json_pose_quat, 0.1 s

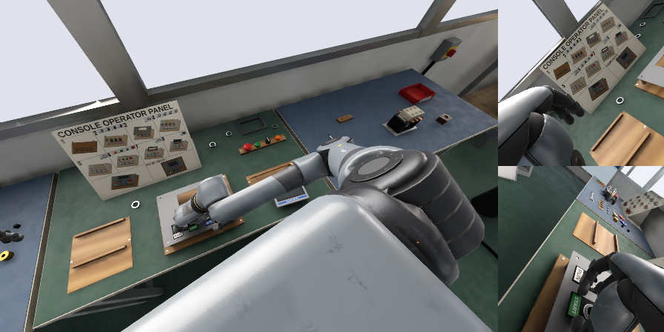R 360 40 59, 0 2 -100, 32 95 2, 15, tips 17 24 108, 26 66 109, 6 45 64, -14 43 56. L 421 390 288, -1 0 -100, -90 43 1, 85, tips 17 4 123, 28 -98 125, 6 -98 124, -13 -41 67. Base. Head -33 57. Camera 109 -37 715, 45 -29 -84, -54 -84 0
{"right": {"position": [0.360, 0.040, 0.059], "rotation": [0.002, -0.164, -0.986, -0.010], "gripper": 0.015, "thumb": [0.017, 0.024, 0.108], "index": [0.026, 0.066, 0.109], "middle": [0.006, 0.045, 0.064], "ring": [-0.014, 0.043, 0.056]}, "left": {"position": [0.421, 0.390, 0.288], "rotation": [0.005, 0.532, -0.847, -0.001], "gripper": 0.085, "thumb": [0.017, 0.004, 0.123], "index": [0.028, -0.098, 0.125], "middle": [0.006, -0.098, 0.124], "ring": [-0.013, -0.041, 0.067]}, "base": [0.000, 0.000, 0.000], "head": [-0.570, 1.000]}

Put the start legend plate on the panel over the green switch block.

{"right": {"position": [0.359, 0.040, 0.056], "rotation": [0.007, -0.168, -0.986, -0.008], "gripper": 0.000, "thumb": [0.017, 0.028, 0.106], "index": [0.025, 0.060, 0.106], "ring": [-0.013, 0.043, 0.056]}, "left": {"gripper": 0.086, "index": [0.029, -0.098, 0.124], "middle": [0.006, -0.097, 0.124]}, "head": [-0.569, 1.000]}
